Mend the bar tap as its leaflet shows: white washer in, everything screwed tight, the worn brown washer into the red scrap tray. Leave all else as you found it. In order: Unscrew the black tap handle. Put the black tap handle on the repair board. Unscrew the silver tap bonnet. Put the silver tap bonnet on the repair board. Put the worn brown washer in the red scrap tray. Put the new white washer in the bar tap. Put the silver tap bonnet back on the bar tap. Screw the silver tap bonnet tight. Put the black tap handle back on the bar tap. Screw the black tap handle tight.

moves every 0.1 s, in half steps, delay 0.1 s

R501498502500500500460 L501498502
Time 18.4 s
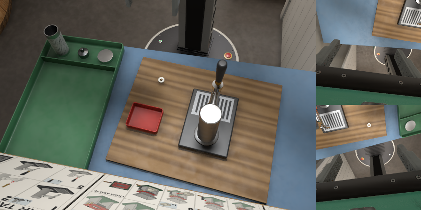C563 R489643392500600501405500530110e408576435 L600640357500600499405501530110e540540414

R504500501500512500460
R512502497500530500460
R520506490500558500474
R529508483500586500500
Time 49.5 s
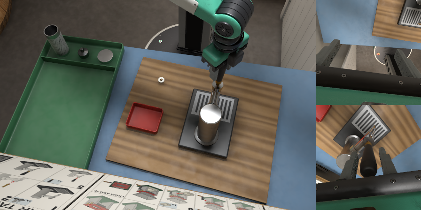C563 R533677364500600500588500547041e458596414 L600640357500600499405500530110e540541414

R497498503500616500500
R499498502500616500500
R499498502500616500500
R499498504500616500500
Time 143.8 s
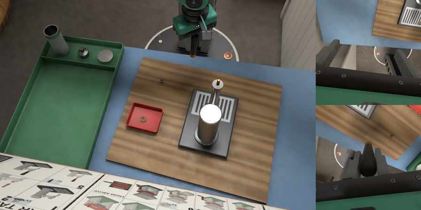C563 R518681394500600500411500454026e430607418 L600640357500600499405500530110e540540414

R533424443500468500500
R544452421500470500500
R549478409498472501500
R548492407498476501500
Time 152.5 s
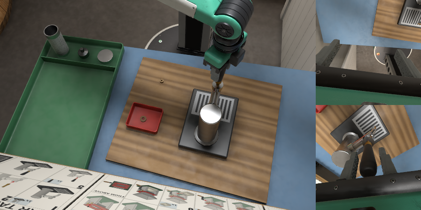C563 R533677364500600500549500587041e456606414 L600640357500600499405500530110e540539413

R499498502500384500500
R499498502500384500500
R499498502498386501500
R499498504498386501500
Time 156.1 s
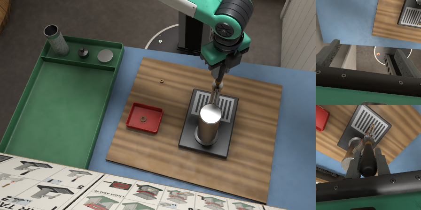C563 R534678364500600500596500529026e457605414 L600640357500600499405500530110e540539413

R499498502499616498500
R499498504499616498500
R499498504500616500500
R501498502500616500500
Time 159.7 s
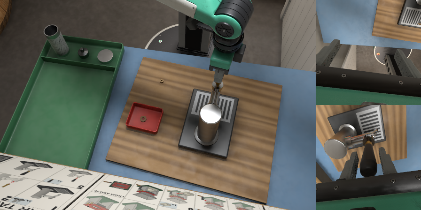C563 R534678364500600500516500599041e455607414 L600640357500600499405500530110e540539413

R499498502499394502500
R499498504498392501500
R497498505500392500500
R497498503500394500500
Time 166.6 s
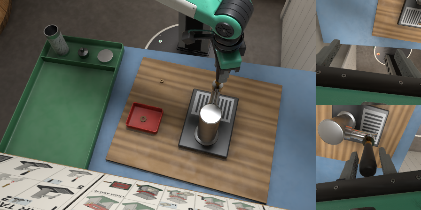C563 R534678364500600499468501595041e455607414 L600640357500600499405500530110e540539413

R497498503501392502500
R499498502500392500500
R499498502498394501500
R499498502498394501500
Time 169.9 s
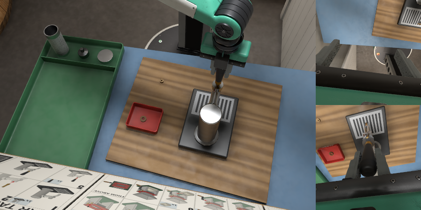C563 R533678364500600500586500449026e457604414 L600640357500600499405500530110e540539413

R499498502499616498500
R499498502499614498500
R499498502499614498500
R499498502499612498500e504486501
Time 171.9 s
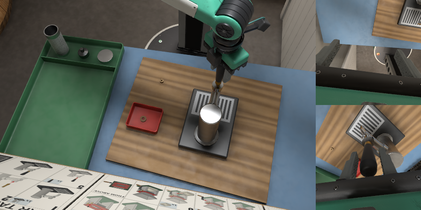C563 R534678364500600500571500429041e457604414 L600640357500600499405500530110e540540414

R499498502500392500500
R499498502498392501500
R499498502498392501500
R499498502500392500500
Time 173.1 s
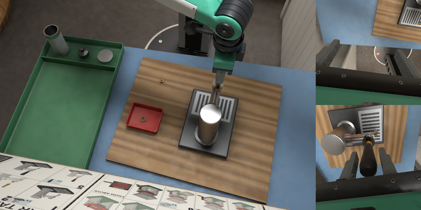C563 R534678364500600499501501600041e455608414 L600640357500600499405500530110e540540414

R499498502500392500500
R499498502501394502500
R499498502499392502500
R499498504500392500500
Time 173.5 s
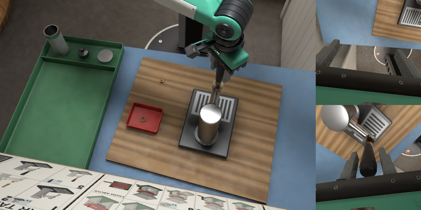C563 R534678364500600500430500571041e456608414 L600640357500600499405500530110e540540414

R499498504500392500500
R497498503500392500500
R499496502498396501500
R499496502498428501500
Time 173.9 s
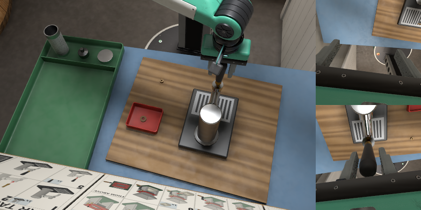C563 R533678364500600500400500502041e455609414 L600640357500600499405500530110e540540414

R499498502500468500500
R499498502
R499498502500500500460
hold
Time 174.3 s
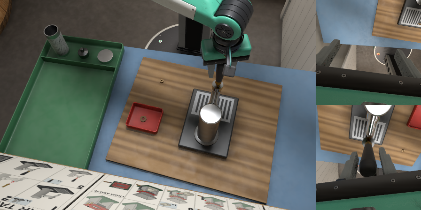C563 R534678364500600500401500488037e455609414 L600640357500600499405500530110e540540414

hold
hold
R499498502500504500500
R499498502500536500500
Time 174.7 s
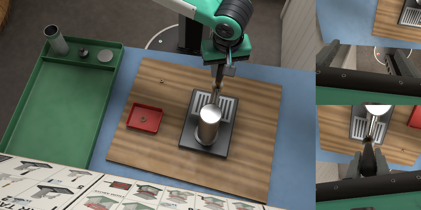C563 R534678364500600500401500489026e455609414 L600640357500600499405500530110e540540414

R499498504500580500500
R499498504500606500500
R499498504499612498500
R499498502499612498500
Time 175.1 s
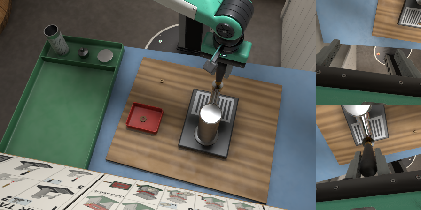C563 R534678364500600500415500553026e456609414 L600640357500600499405500530110e540540414

R499498502499612498500e506496498
R499498502499612498500
R499498502499612498500
R499498502499612498500
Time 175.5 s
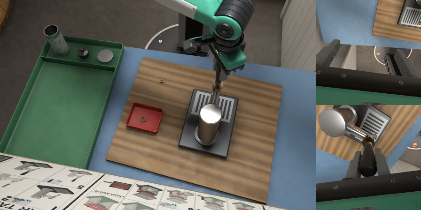C563 R533678364500600500480500598026e456608414 L600640357500600499405500530110e540540413

R499498502499612498500
R499498502499612498500
R499498502500612500500
R499498502500612500500
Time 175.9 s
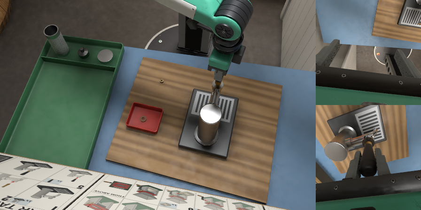C563 R533678364500600500558500582026e456607414 L600640357500600499405500530110e540540413

R499498502500612500500
R499498502500614500500
R499498502498614501500
R499498504498612501500
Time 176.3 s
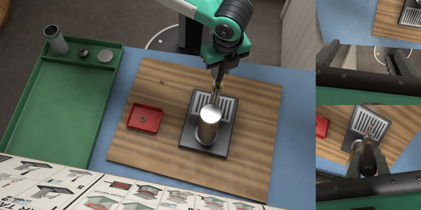C563 R534679364500600500599500514026e456606414 L600640357500600499405500530110e540540413

R499498502499610498500
R499498502499590498500
R499498502500564500500
R499498502500548500500e504492501
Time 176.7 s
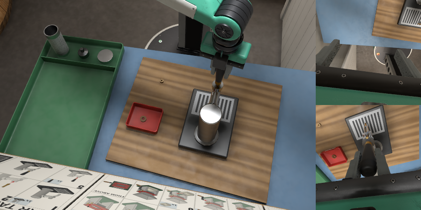C563 R533679364500600500588500452026e456605414 L600640357500600499405500530110e540540413

R499498502500544500500
R499498504500544500500
R499498504500544500500
R499498502500534500500
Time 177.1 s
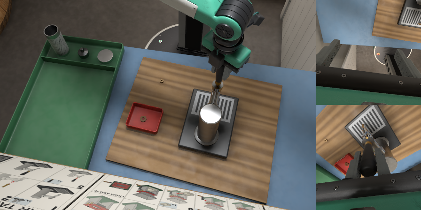C563 R534679364500600500568500427026e457604414 L600640357500600499405500530110e540540414

R499498502500524500500
R499498502499518498500
R499498502500500500500
hold
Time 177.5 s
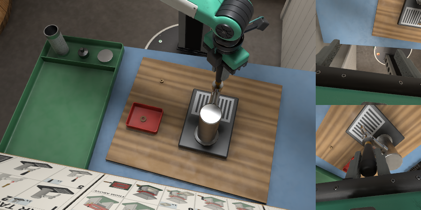C563 R534679364500600500560500420026e457604414 L600640357500600499405500530110e540540414

hold
hold
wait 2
R499498502500502500534
hold
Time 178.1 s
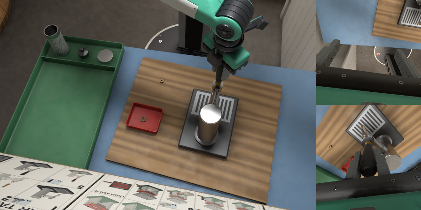C563 R534679364499600500562501421034e457604414 L600640357500600499405500530110e540540414

hold
hold
R499492504
R499478504
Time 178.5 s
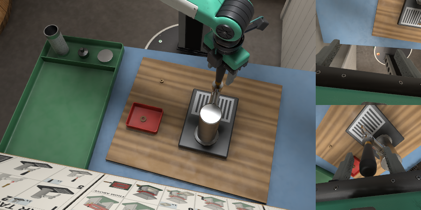C563 R534678364499600500561501421060e457603414 L600640357500600499405500530110e540540414

R497456505
R497434505
R498416507
R495406512499500498500
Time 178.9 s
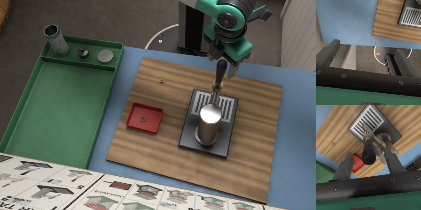C563 R534666364499600500561500421060e456597414 L600640357500600499405500530110e540540414

R488414531499500498540
R475438559500500500540
R469462580500500500540
R465480587500500500527
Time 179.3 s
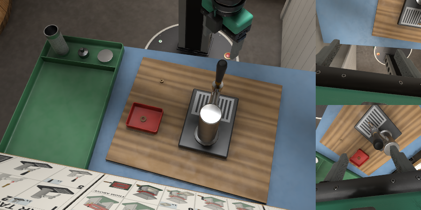C563 R529653374500600500561500421101e446587417 L600640357500600499405500530110e540540414

R469488580
R478494560
R486496539
R493498521
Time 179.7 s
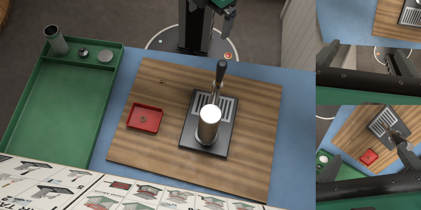C563 R524651387500600499561499421110e438584419 L600640357500600499405500530110e540540413

hold
hold
hold
hold
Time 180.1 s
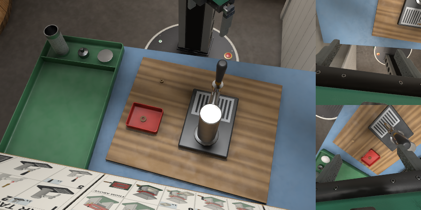C563 R524651387500600500561500421110e437584419 L600640357500600499405500530110e540540413

hold
hold
hold
hold
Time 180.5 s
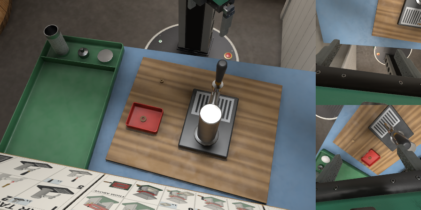C563 R524651387500600500561500421110e437584419 L600640357500600499405500530110e540540414

hold
hold
hold
hold
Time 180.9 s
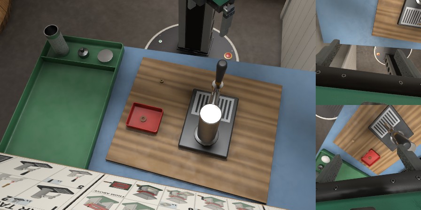C563 R524651387500600500561500421110e437584419 L600640357500600499405500530110e540540414

done
